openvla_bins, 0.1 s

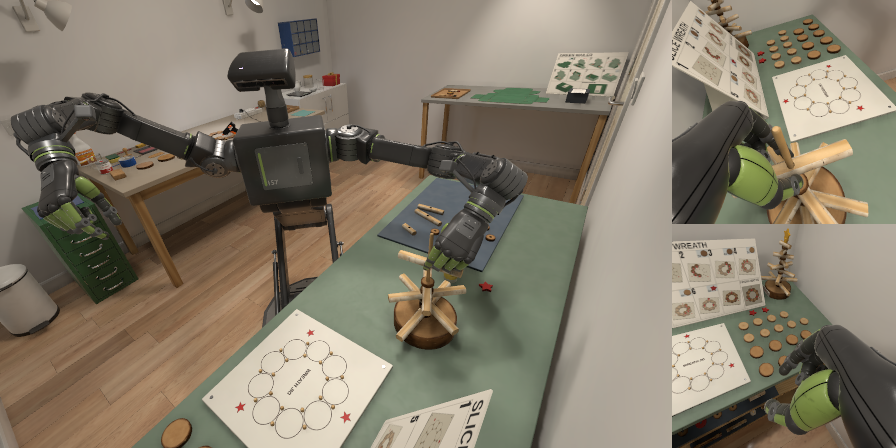R -431 4 600, 51 71 49, 8 53 -84, 18, tips 15 23 124, 15 70 125, 6 43 75, -10 40 66, -21 39 60. L 203 85 686, -28 67 69, 54 -48 69, 10, tips 15 -25 124, 17 -56 126, 7 -44 67, -10 -41 60, -22 -40 54. Base. Camera 671, -9 -83 -55

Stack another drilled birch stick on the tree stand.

128 128 128 128 128 128 47 128 128 128 128 128 128 128 128 128 128 128 128 128 128 128 129 136 133 128 128 128 0 128 128 128 128 128 128 128 128 128 128 128 128 128 128 128 128 128 128
